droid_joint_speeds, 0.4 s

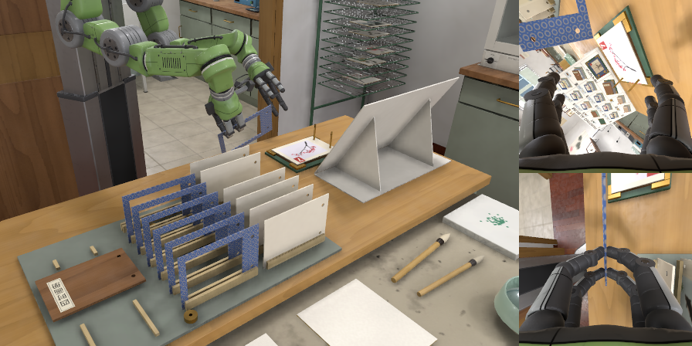R joints 11 -19 88 28 82 -138 83, 468 -151 152, -11 50 -86, 81 -46 -37, 0, tips 18 -6 146, 18 7 147, -18 6 146, -18 -7 146. L joints -1 -42 50 95 44 -63 -50, 516 101 154, 73 -37 -57, -16 72 -67, 126, tips 18 74 147, 18 -74 147, -18 -74 147, -18 74 147. Torso joints 813. Base. Camera 979 -1184 651, -33 81 -49, 92 39 2

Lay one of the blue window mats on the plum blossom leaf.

[-0.42, 0.04, -0.22, 0.04, -0.01, 0.71, 0.02, 1.00, 0.000, 0.000, 0.000, 0.000, 0.000, 0.000, 0.000, 0.000, 0.000, 0.000, 0.000, 0.000, 0.05, -0.04, -0.04, 0.06, 0.11, 0.05, -0.17, 0.00, 0.000, 0.000, 0.000, 0.000, 0.000, 0.000, 0.000, 0.000, 0.000, 0.000, 0.000, 0.000, 0.000, 0.000, 0.000, 0.000]
